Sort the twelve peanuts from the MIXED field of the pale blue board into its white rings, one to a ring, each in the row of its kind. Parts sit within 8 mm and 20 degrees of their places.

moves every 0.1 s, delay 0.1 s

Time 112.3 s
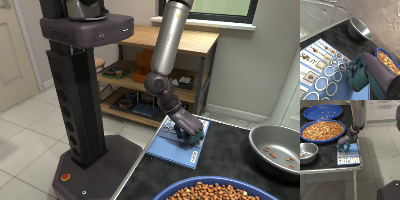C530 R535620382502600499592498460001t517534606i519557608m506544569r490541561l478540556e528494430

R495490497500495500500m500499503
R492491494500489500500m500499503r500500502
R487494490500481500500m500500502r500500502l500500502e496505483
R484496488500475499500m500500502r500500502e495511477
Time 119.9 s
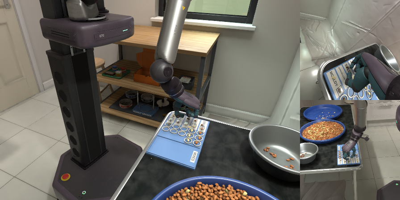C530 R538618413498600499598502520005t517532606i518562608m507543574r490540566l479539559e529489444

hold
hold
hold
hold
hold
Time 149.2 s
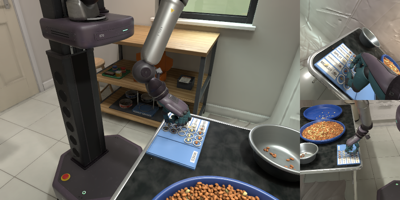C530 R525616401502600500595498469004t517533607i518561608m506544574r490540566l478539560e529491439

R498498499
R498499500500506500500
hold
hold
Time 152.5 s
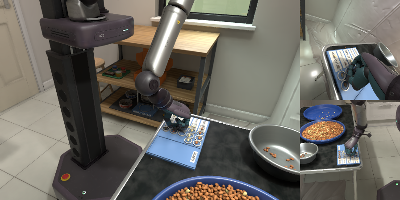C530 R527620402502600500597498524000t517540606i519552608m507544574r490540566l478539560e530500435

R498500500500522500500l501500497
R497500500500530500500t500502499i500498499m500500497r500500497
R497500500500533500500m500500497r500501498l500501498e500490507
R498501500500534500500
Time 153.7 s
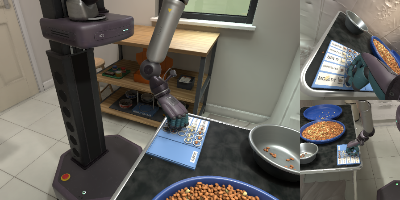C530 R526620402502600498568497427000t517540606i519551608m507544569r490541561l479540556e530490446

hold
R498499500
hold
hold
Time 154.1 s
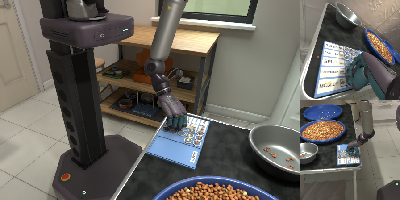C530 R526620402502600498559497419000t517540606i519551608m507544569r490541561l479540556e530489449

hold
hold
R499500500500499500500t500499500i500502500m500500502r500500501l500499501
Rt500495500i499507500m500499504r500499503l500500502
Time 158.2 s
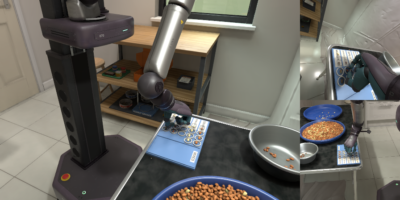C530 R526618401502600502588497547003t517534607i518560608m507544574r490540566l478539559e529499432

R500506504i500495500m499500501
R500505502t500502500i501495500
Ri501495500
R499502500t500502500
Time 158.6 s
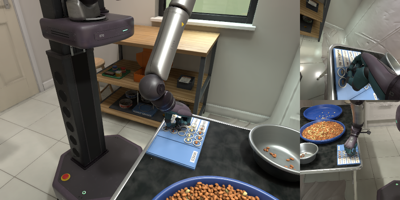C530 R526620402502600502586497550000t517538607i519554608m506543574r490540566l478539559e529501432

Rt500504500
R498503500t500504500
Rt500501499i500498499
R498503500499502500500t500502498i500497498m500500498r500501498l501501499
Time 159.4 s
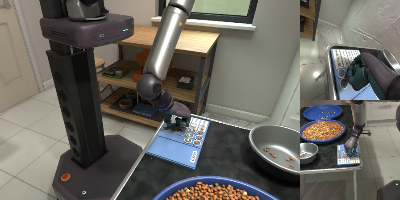C530 R526620402503600501593497537000t517540606i519551607m507544571r491540563l479539557e529500432

R497500499500537501500
R498500499500537501500r499501499e500488507
R498500499500537500500t500501499
R498500500499537500500
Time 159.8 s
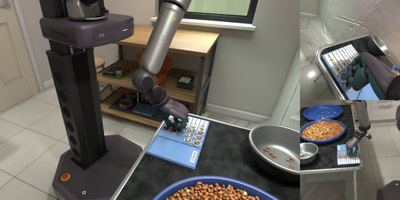C530 R526620402503600500600497491000t517540606i519551607m507544569r490541561l479540555e529495433

R498500500499537500500i500499500
R498500501500536500500
R498500501500536500500e502490521
R498500501500536500500t500503499i500498499
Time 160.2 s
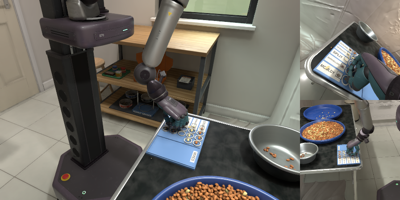C530 R526620402503600499590497456000t517539606i519551607m507544569r490541561l479540555e529492436

R498500500500537500500
R498500500500535500500
R498500501500525500500
R498499501
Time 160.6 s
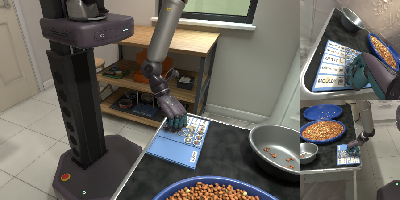C530 R525620402502600498563497422000t517540606i519551607m507544569r490541561l479540555e529489445

hold
hold
hold
hold
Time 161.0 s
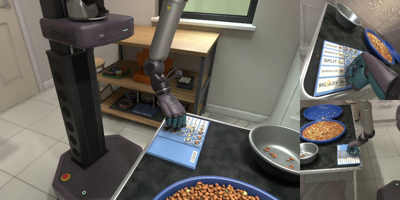C530 R525620402502600498559497419000t517540606i519551607m507544569r490541561l479540555e529488446

Rt501502499
Rt501499500i500502500m500500502r500500501l500500501
Rt500495500i499507500m500499503r500499503l500499502
R499499500t500494501i499509501m499500505r500499505l501499503
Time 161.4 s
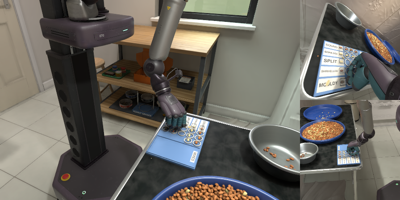C530 R525620402502600498559497420000t518539606i519552607m507543570r490541562l478540556e529488446

R499496500m500500502r500499503
R499492500t500498500m500500502r500500502l500500502
R499491499500495500500t500499500m500500501
R498493499500488500500
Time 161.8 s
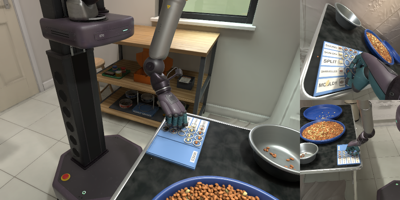C530 R525619402502600498560497420003t517534606i518560608m507543573r490540566l479539559e529487446

R497494498500481500500
R497494497500475500500e498501481
R497494497500472500500
R497494498500471500500
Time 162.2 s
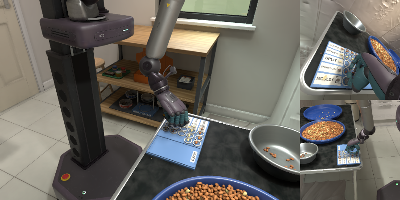C530 R525617401502600498578497438003t517533607i518560608m506543574r490540566l478539559e528486440

R497495498501475500500
R497496498501481499500
R498498499
R498499500500495500500
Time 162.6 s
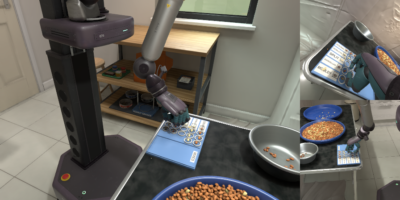C530 R524615401502600499591497458003t517533607i518560608m506543574r490540566l478539559e527487435

R499499500500498500500
hold
hold
hold
hold
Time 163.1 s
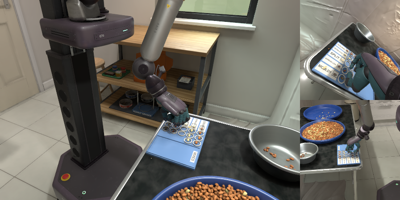C530 R524615401502600499592497460003t517533607i518560608m506543574r490540566l478539559e527487434

R499492500
R499485500
R499485500
hold
hold
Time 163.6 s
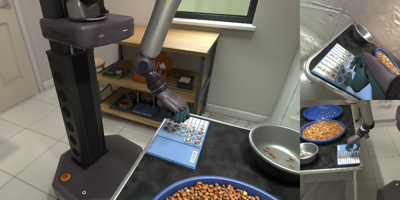C530 R524612401502600499591497460003t517533607i518560608m506543574r490540566l478539559e526483435

hold
hold
Ri500501500
Rt512505502i499507503m500500505r500500501
Rt534521499i497538510m498511532r500500517l501498505
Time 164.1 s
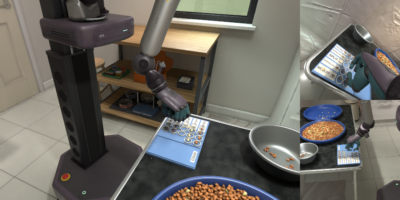C530 R524611401502600499591497460003t520534607i518562609m506543575r490540566l478539559e526482435

Rt544538489i503565501m496554551r497527548l497507528
Rt535550475i507565488m498598529r492579546l488543544
Rt508551468i508540483m500596493r493598515l477575524
Rt491536474i507516489m502557475r496575483l483572499
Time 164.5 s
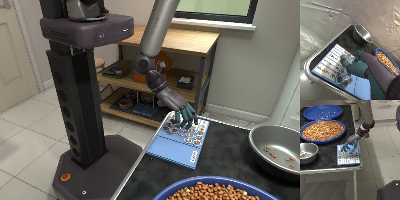C530 R524611401502600499592497460033t569586586i523634605m503634618r483611620l463577605e526482435

Rt490517488i504506494m501511492r500523488l496543483
Rt494503500i503500500m500491508r501503497
Rt496492511i502491508m500446522r502472515l502496503
Rt490485516i502477518m501404495r505423507l507456516
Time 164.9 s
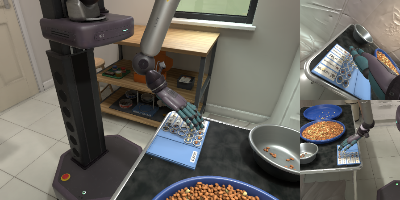C530 R524611401502600499592497460023t558602576i527638601m504641613r483635606l459620589e526482435

Rt481480516i502474517m501408454r507405467l516422494
Rt479484511i501482511m501448441r505434441l516430461
Rt486491503r502478449l516467451
Rt494497500i500497502l506496472
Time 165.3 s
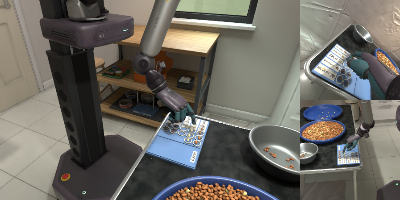C530 R524611401502600499591497460000t536581595i529612620m505539573r490536571l477538573e526482435

Rt499498500m500501494r500501495l501500492
R497500500t500498501r500501498l500500498
R489500503501501502500t500498500l500500498
R479500507502501505500t500499500e500498501
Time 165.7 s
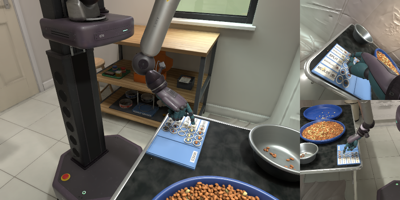C530 R524611401502600499591498460000t533579595i529610622m506540564r490538559l478537556e526482435

R467500511504502509500l500500499e499496501
R459500513505502511500t499500500e499496499
R460500513505502510500e499496497
R467500510504502508500e499497497
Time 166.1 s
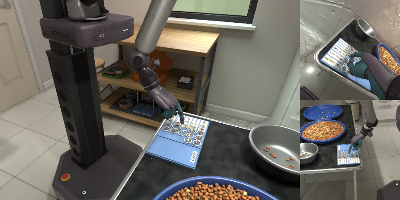C530 R514612405493600503590508458000t533578594i529610622m506540564r490538559l478537555e526482435

R479500506
R490499503501501503500
R496499501
hold
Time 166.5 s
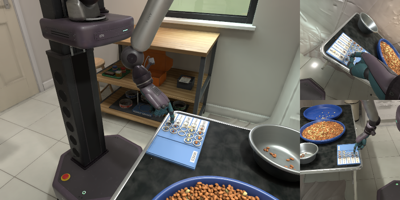C530 R507611407487599506589514457000t532578594i529610622m506540564r490538559l478537555e526481434

hold
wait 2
R501503502
R502506504
R502507504
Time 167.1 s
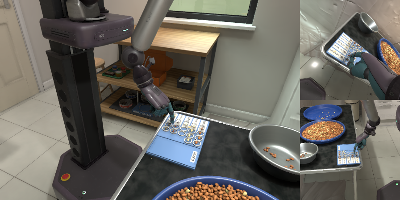C530 R507612407487599506589515457000t532578594i529610622m506540564r490538559l478537555e526482435

R501507502
R500505501
R499504500
R500503500
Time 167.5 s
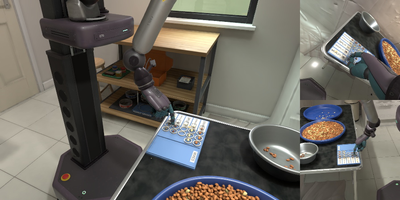C530 R508614408487599506589515457000t532578594i529610622m506540564r490538559l478537555e526483435

R500502499500500499500
R501504499498500494500
R500506499495500489500i500501499
R500508499494500487500
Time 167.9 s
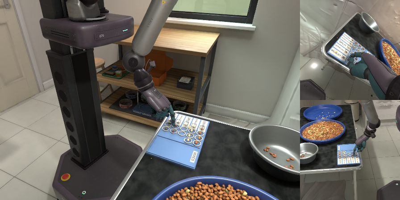C530 R508615408490599505589511457000t532578594i529610622m506540564r490538559l478537555e527485435

R500508499494500488500i500500499
Ri500499500
R499501500
R499493500502500504500
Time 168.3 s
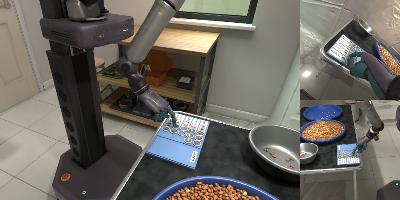C530 R509618407502600499590498456000t532578594i529610621m506540564r490538559l478537555e529495434

R499485500505500509500
R498479497506500512500e491454505
R496478496506500512500
R496484496
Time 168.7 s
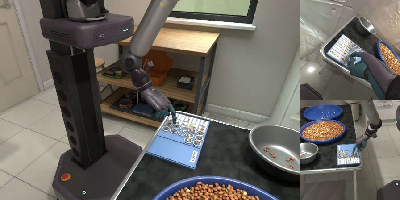C530 R509612407491599505590510457000t532578594i529610621m506540564r490538559l478537555e526483435

R497491497502500505500
hold
hold
hold
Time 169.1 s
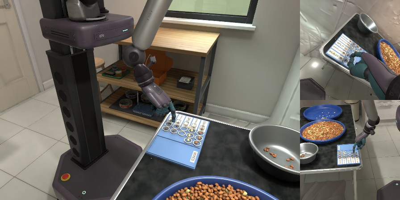C530 R508610407487599506589515457000t532578594i529610621m506540564r490538559l478537555e525479435

hold
hold
R501501508500510500500
R503502515500519500500
R505503519500525500500
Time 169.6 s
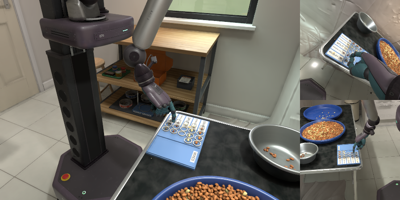C530 R508611408487599507587515452000t532578594i529610621m506540564r490538559l478537555e525479435

R505503518500524500500
R503502512500517500500
hold
hold
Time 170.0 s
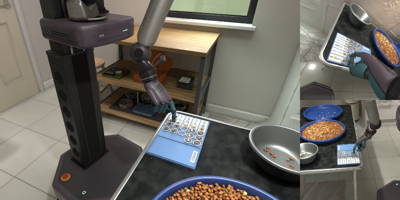C530 R510611413489599510572515433000t532578594i529610621m506540564r490538559l478537555e526478443

hold
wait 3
R502502502
R504505504
R504507504
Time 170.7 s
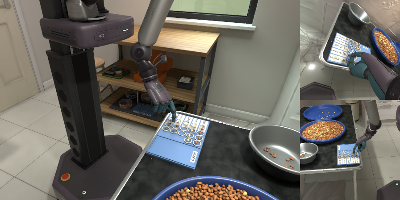C530 R511612413489599510572515432000t532578594i529610621m506540564r490538559l478537555e526478445

R502506502
R500505501
R499504500
R499503499
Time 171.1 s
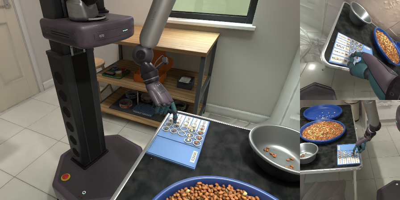C530 R512614414489599510571515432000t532578594i529610621m506540564r490538559l478537555e527480445

R500502499499500499500
R500503499496500496500
R500505499493500492500
R500507499491500490500e509535523
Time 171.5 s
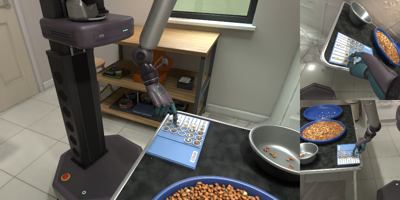C530 R512615414490599509572513431000t532578594i529610621m506540564r490538559l478537555e527482446

R500507499491500490500
R499505499493500493500
R498501500497500497500
R499493500502500502500
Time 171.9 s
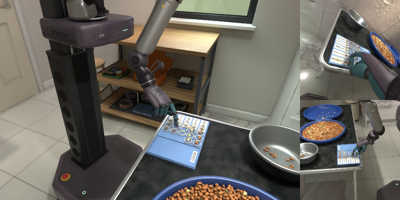C530 R513617413501600499572499431000t532578594i529610621m506540564r490538559l478537555e530492453

R499486500507500507500
R497480498509500509500
R495479496509500509500
R495484496507500507500
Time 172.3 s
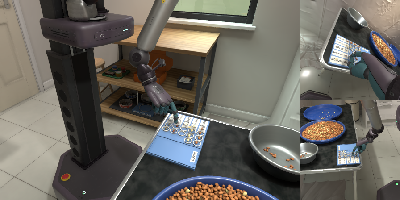C530 R512613413494600506572508431000t532578594i529610621m506540564r490538559l478537555e527481448

hold
hold
R499499500
hold
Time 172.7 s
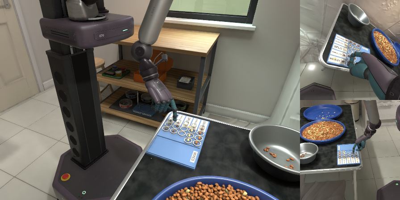C530 R511610413489599510571515432000t532578594i529610621m506540564r490538559l478537555e525476445

hold
hold
R499500496500493500500
R499500491500485500500
R500500485500476500500e499506478
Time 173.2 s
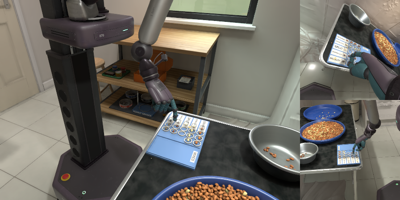C530 R511610412488599510576515436000t532578594i529610621m506540564r490538559l478537555e525476443

R501500481500470499500
R503500478500466499500
R505500476500464499500
R507500476500463500500
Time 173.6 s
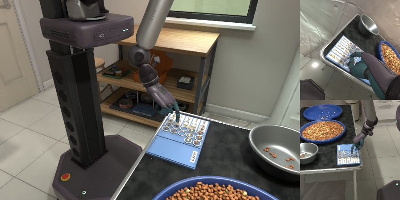C530 R512610406486599506592515463000t532578594i529610621m506540564r490538559l478537555e525478436

R509500476500462500500e496506477
R511500476500462500500e497508481
R513501476500462500500e499510485
R515500477500462500500e499511487
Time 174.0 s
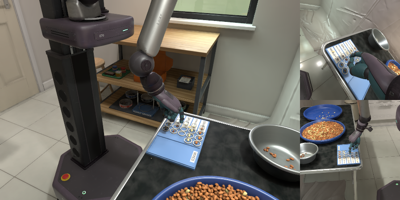C530 R516611397485599498598515510000t532578594i529610621m506540564r490538559l478537555e523480427

R517500477500462500500e500512489
R519499479500462500500e502515493
R520499480500462500500
R522499482500462500500
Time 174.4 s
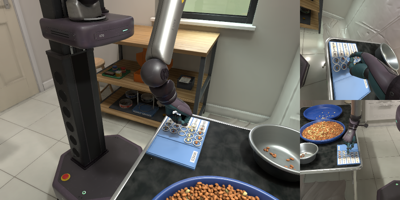C530 R523611389488599492585515551000t532578594i529610621m506540564r490538559l478537555e524484424

R523500483500462500500
R524500486500464500500
R522500488500467500500
R519500492500473500500
